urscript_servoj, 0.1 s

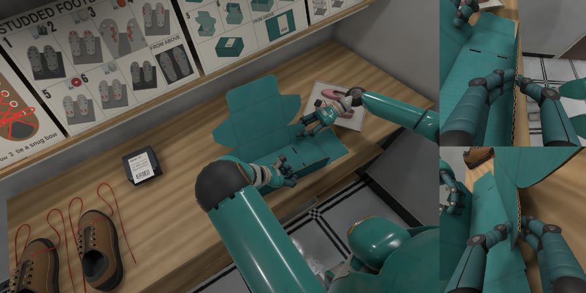R joints 50 48 -38 65 121 -63 28, 564 -173 859, 16 86 -49, 89 -34 -30, 0, tips 0 -6 144, 12 10 146, -12 6 145. L joints 117 30 -144 95 59 35 130, 430 -31 870, -10 -77 -63, -99 3 12, 0, tips 0 10 146, 12 -3 144, -12 -6 147. Torso joints 476. Base. Camera 203 298 1636, 51 -19 -84, -48 -87 -10
servoj([0.8718, 0.8416, -0.6623, 1.1374, 2.1205, -1.1007, 0.4924]) # right
rq_move(255) # right
set_thumb([0.000, -0.006, 0.144]) # right
set_index([0.012, 0.010, 0.146]) # right
set_middle([-0.012, 0.006, 0.145]) # right
servoj([2.0402, 0.5302, -2.5167, 1.6561, 1.0275, 0.6156, 2.2687]) # left
rq_move(255) # left
set_thumb([0.000, 0.010, 0.146]) # left
set_index([0.012, -0.003, 0.144]) # left
set_middle([-0.012, -0.006, 0.147]) # left
set_torso([0.476])
set_base([0.000, 0.000, 0.0000])

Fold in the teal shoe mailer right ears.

servoj([0.8736, 0.8403, -0.6630, 1.1380, 2.1187, -1.0981, 0.4936]) # right
set_thumb([0.000, 0.012, 0.133]) # right
set_index([0.012, -0.002, 0.140]) # right
set_middle([-0.012, -0.009, 0.138]) # right
servoj([2.0347, 0.5328, -2.5146, 1.6598, 1.0300, 0.6060, 2.2588]) # left
set_thumb([0.000, -0.011, 0.135]) # left
set_index([0.012, 0.016, 0.132]) # left
set_middle([-0.012, 0.010, 0.140]) # left
set_base([0.000, 0.000, 0.0001])
